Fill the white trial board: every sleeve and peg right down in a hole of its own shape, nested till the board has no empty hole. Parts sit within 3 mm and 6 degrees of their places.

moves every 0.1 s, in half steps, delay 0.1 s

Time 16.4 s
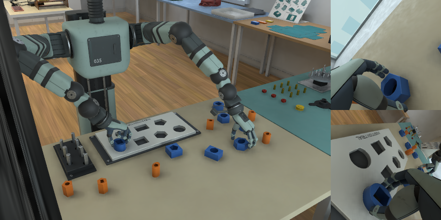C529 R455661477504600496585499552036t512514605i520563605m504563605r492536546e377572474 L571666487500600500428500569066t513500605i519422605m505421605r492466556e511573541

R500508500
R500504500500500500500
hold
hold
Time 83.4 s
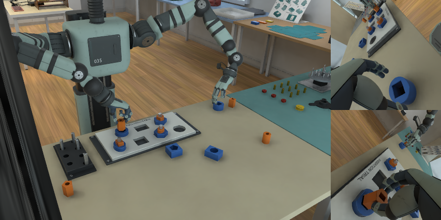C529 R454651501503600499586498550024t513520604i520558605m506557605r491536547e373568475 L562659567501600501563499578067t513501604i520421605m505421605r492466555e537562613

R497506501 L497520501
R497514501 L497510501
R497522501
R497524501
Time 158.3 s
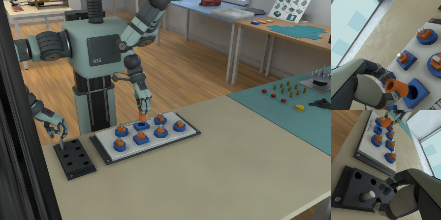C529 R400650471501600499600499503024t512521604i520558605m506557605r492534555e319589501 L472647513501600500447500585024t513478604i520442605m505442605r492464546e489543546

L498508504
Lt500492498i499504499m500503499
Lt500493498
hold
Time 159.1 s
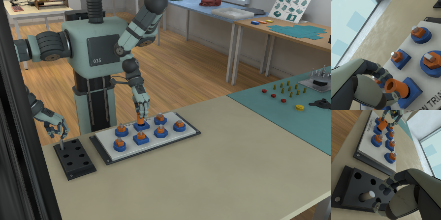C529 R400649471501600499600499503024t512521604i520558605m506557605r492534555e319589501 L471650513500600500448500585024t513478604i520442605m505442605r492464546e488545543

Lt501489497i500506498
Lt501490498i500505499
Lt501491498m499504498
R501502503 L500500504500502500500
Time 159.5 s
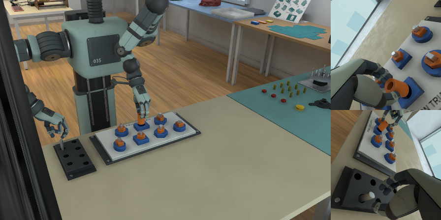C529 R400649471501600499600499503024t512521604i520558605m506557605r492534555e319589501 L472650513500600500448500585024t513478604i520442605m506442605r492464546e488546544

R506512507502498501500 L499502506500508500500m500504499
R506522511502496501500 L499502506501510498500
R506524511 L500504504501508498500
R503524508500498500500 L501504503
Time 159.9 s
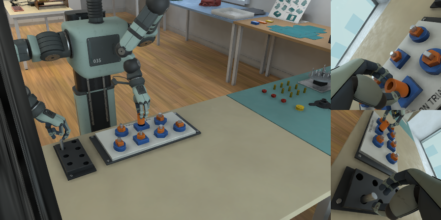C529 R401652472501600500600499504024t512521604i520558605m506557605r492534555e319589500 L471651514501600500452500588024t514478604i520442605m505442605r492464546e489546544

R502518505 L501504503
R501512503 L501506503
L501508503t500492498i499505499
R501500503 L499510502
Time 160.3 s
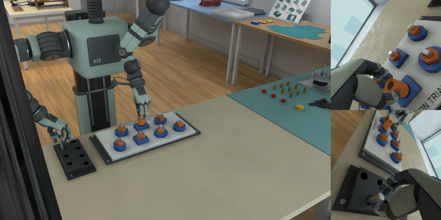C529 R402656473500600500600500505024t512521604i520558605m506557605r492534555e320589500 L471652514501600501453500588024t514478604i520442605m505442605r492464546e489547543

L499514502i499504499
L500522504t501492498
L500526504
L501524503
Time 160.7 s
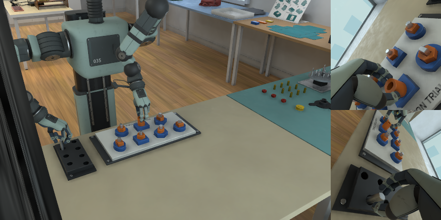C529 R402656473501600500600499505024t512521604i520558605m506557605r492534555e320589500 L471655514501600501453500588024t513478604i520441605m505442605r492464546e488550541

L501516503t501490498i499505499
L501510503i499506499m500505498
hold
hold
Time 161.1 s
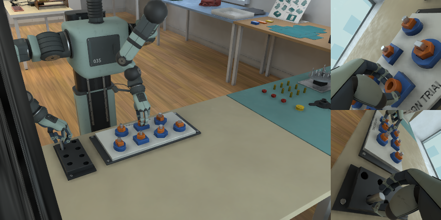C529 R402656473501600500600499505024t512521604i520558605m506557605r492534555e320589500 L471659514501600501453500588024t514478604i520441605m505442605r492464546e487553538

Ri500499500 Lt500491498i500505499m500504499
Rt500503500i500496500m500496500 L501498503t500496499i500502499m500502499
Rt500507500i500495500 Lt500501500i500499500m500499500
Ri500495500m500495500
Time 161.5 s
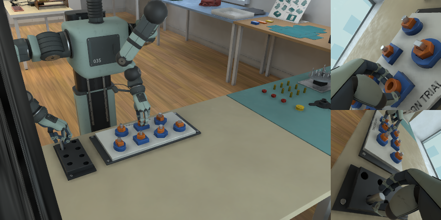C529 R402656473501600500600499505020t512523604i520555605m506555605r492534555e320589500 L471659514501600501453500588025t514479604i520441605m505442605r492464546e487553538

Rt500503500i500495500m500495500 L499498502i500499500m500499500
Rt500503500i500495500m500495500 Lt500501500i500499500m500499500
Rt500503500 L501494503t500502500i500498500m500498500
Rt500501500m500499500 L501488503t500506500i500495500m500495500r500501501
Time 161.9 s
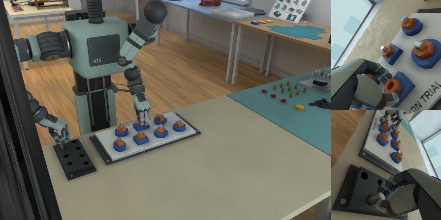C529 R402656473501600500600499505009t512528604i520549606m506549605r492534555e320589500 L471659514501600501453500588028t513480604i520440605m505440605r492464546e487553538

Rt501505499i499497499m500498499r500500499 L500472504r500501504
Rt501506498i499496499m499497499r500500497 L503456503t499504500r500500505
Rt501507498 L519436502r500500505
R501492503i499496499m500497499r500500498 L539424500r500501504e570448573
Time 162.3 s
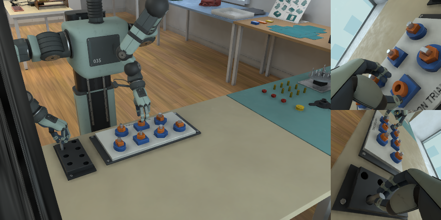C529 R402656473501600500600499505006t512530604i520548606m505548605r492534553e320589500 L472652514501600501453500588038t513486605i520435605m505435605r492465551e489548542

R501480503r500500498 L568434500499502502500r500501504
R504466502m500497499r500500498 L590454501
R513446499500510500500r500500498 L601476504
R528430495500520500500 L602490507500502500500
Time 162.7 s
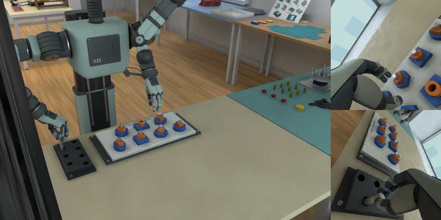C529 R402651473501600500600499504006t512530604i519548606m505548605r492534551e320589500 L487640513501600500454500589038t513486605i520435605m505435605r492466555e507541559

R556436492500528500500r500501498 L603498509
R584452489499530502500 L604500514500502500500
R601470491499532502500e579430437 L604500518
R606484497500532500500 L604500523500502500500e560552600
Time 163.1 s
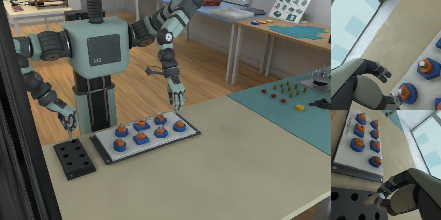C529 R415639470500600499599500484005t512530604i519548606m505548605r492535549e325580494 L509640515501600500454500589038t513486605i520435605m505435605r492466555e526547578

R606494508501532498500 L601500528e549554601
R605498516501532498500 L597500533499502502500
R601498528501534498500 L595498536
R598498540500534500500 L596498541498502499500
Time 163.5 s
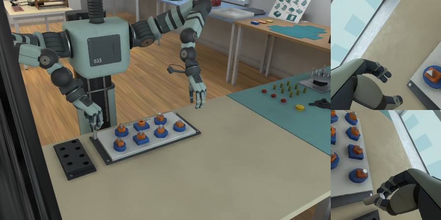C529 R438638471500600500592500462005t512530604i519548606m505548605r492535549e346568483 L530640520500600500455500589038t513486605i520435605m505435605r492466555e536558599

R592500554498532499500 L592500548
R585500565498532499500 L589500551500502500500
R574498575501534498500e654460523 L580498551
R564498582501534498500t500506498r500501499e652464542 L568498548501502498500
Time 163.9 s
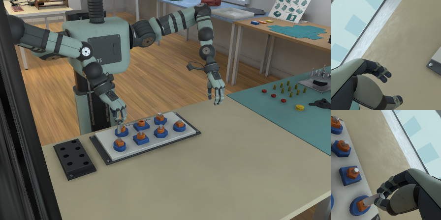C529 R457638483500600500581500441005t512530604i519548606m505548605r492535549e377556480 L550640529499600500456500590038t513486605i520435605m505435605r492466555e539568616

R554500590500532500500e650468561 L548500539
R546502593498532499500e643474577 L533498530e498536523
R536506591499532497500 L514498517500500500500
R527510582499528497500e604486591
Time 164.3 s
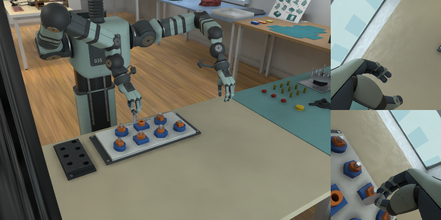C529 R469639502501600500565499424005t512530604i519548606m505548605r492536548e408549491 L561640537500600500457500590038t513486605i520435605m505435605r492466555e538578625

R517516560500522500500e578488581
R509520539500516500500e553498559 L496496498
R501514518
R498504505
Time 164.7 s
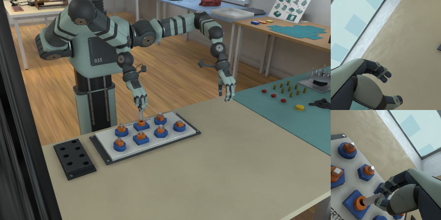C529 R473642513501600499554499416005t512530604i519548606m505548605r492536548e425547507 L561640537500600500457500590038t513486605i520435605m505435605r492466555e538579626

hold
hold
hold
R499498502500502500500
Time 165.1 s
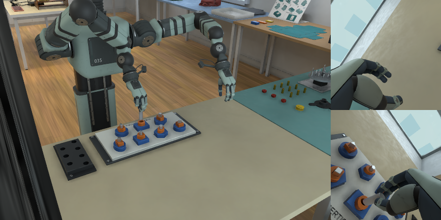C529 R473643513501600499554499416005t512530604i519548606m505548605r492536548e426548508 L561640537500600500457500590038t513486605i520435605m505435605r492466555e538579626

L497498503
R497500501 L495496502
hold
hold
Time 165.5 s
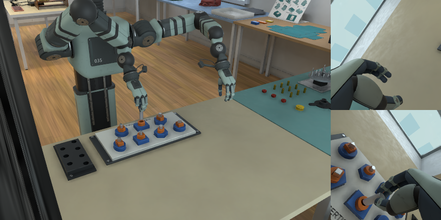C529 R474643513501600500553499415005t512530604i519548606m505548605r492536548e426548509 L561640537500600500457500590038t513486605i520435605m505435605r492466555e538579626

hold
Rt500505499r500499501
hold
hold
Rt500506498r500499501
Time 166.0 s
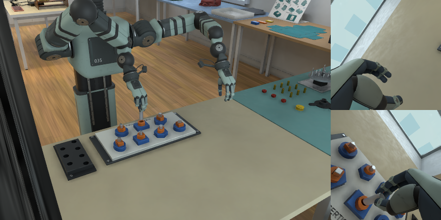C529 R474643513501600500553499415006t512529604i519548606m505548605r492535549e426548509 L561640537500600500457500590038t513486605i520435605m505435605r492466555e538579626

Ri500497499
hold
hold
hold
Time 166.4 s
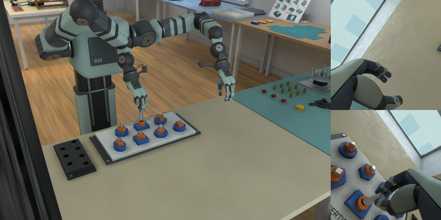C529 R474643513501600500553499415005t511530604i520547605m505548605r492534549e426548509 L561640537500600500457500590038t513486605i520435605m505435605r492466555e538579626

hold
hold
hold
R496498500
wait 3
R496502500497508497500
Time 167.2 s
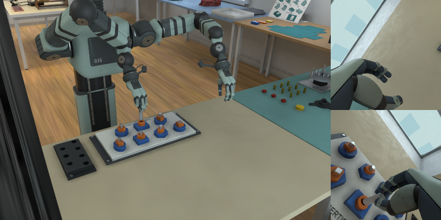C529 R473643513501600500553499415005t511530604i520547605m505548605r492534549e426548509 L561640537500600500457500590038t513486605i520435605m505435605r492466555e538579626

R496504500494516495500
R496504500
R497504501
R496506498
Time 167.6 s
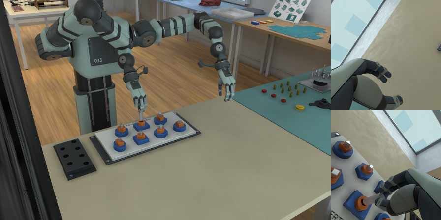C529 R473643513503600497547495412005t511530604i520547605m505548605r492534549e429548512 L561640537500600500457500590038t513486605i520435605m505435605r492466555e538579626

R496506498
R497506501
R498506504
R498508504
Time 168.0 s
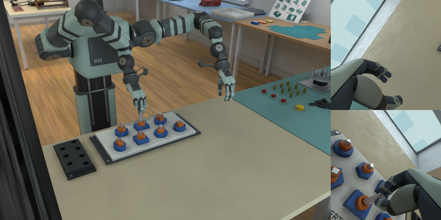C529 R473645513503600497547496412005t511530604i520547605m505548605r492534549e430549512 L561640537500600500457500590038t513486605i520435605m505435605r492466555e538579626

R497508501
hold
hold
hold
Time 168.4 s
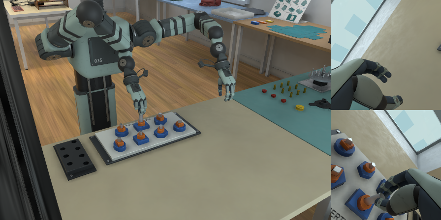C529 R473646513503600497547495412005t511530604i520547605m505548605r492534549e431550512 L561640537500600500457500590038t513486605i520435605m505435605r492466555e538579626

R497506501500502500500
R497514501
R497518501
R497518501
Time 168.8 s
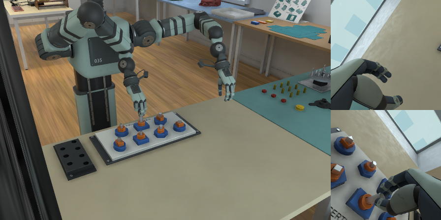C529 R473648513503600497546496411005t511530604i520547605m505548605r492534549e432551512 L561640537500600500457500590038t513486605i520435605m505435605r492466555e538579626

R497520501499502497500e513524495
R497520501e512528488
R497518501500502500500e510528487
R497518501e509526491
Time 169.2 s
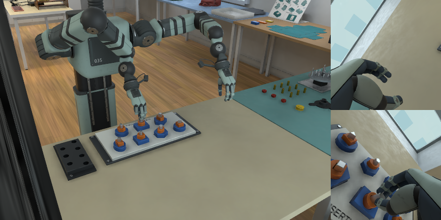C529 R473653513504600496545495411005t511530604i520547605m505548605r492534549e434556511 L561640537500600500457500590038t513486605i520435605m505435605r492466555e538579626

R497514501e507520494
R497510501
hold
hold
